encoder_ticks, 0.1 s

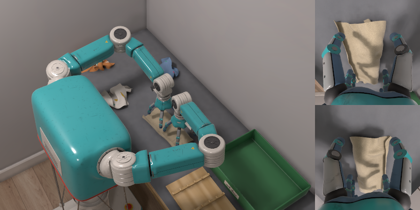R joints 91 46 -81 108 -90 80 126, 431 -112 48, 3 1 -100, -72 70 -1, 125, tips 0 -70 124, 69 0 124, 0 69 124, -69 0 124. L joints 101 29 -87 96 -85 76 131, 426 9 50, 3 -1 -100, 71 70 2, 124, tips 0 69 123, 69 0 123, 0 -69 124, -70 0 123. Torso joints 311. Base. Camera -270 -937 1484, 37 53 -76, 83 -55 2
3086,2566,1129,3280,1026,2963,3478,125,0,-70,124,69,0,124,0,69,124,-69,0,124,3194,2373,1062,3140,1084,2915,3544,124,0,69,123,69,0,123,0,-69,124,-70,0,123,311,0,0,2048

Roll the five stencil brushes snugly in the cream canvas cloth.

3085,2564,1130,3271,1032,2964,3470,105,0,-59,123,59,0,123,0,58,123,-58,0,123,3192,2371,1063,3131,1087,2917,3537,104,0,58,123,57,0,123,0,-58,124,-58,0,123,311,0,0,2048
